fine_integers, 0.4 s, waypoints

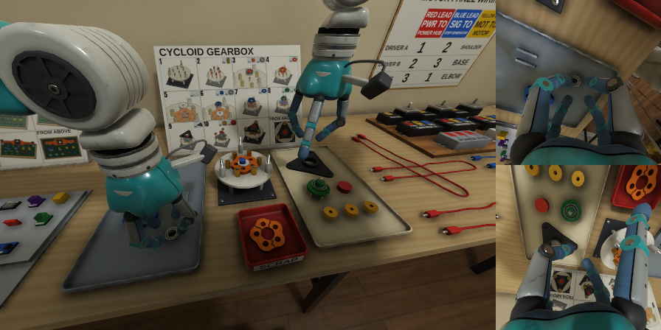R 432 -189 135, 1 1 -100, 57 82 1, 21, tips 0 -17 123, 89 0 115, 0 17 124, -92 0 113. L 332 86 47, 0 0 -100, -36 -93 0, 31, tips 0 23 123, 22 0 123, 0 -22 123, -22 0 123. Base. Head -10 38. Camera 162 -15 288, 77 -14 -62, -18 -98 0
43213,-18945,13461,9410,29926,110,2078,0,-1706,12309,8883,0,11473,0,1712,12355,-9156,0,11257,33236,8594,4696,-30850,5726,55,3109,0,2255,12335,2208,0,12303,0,-2194,12300,-2184,0,12290,0,0,0,-1762,6639

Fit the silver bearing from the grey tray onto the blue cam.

41788,-27419,13712,9424,29946,69,2078,0,-1716,12310,9229,0,11166,0,1700,12358,-9496,0,10883,33254,8610,4708,-30854,5723,44,3104,0,2227,12267,2257,0,12334,0,-2228,12312,-2217,0,12302,-1,-1,2,-1760,6635
